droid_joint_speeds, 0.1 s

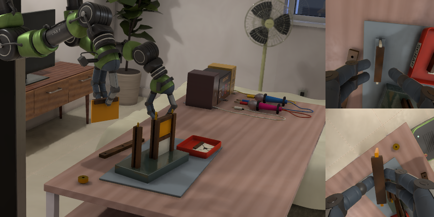R joints 3 16 102 -13 -79 -162, 605 -277 283, 0 0 -100, -92 40 0, 11, tips 0 -15 145, 12 13 146, -12 14 146. L joints -8 1 91 -12 -53 -161, 541 178 113, 1 0 -100, 99 13 1, 28, tips 0 23 145, 12 -23 146, -12 -23 146. Torso joints 843. Base. Camera 1440 -1504 700, -45 85 -28, 87 48 6

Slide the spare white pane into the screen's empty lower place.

[0.00, -0.01, 0.01, 0.00, 0.00, 0.00, 1.00, 0.000, 0.000, 0.000, 0.000, 0.000, 0.000, 0.000, 0.000, 0.000, 0.00, -0.01, 0.01, 0.00, 0.00, 0.00, 0.77, 0.000, 0.000, 0.000, 0.000, 0.000, 0.000, 0.000, 0.000, 0.000, 0.000, 0.000, 0.000, 0.00]
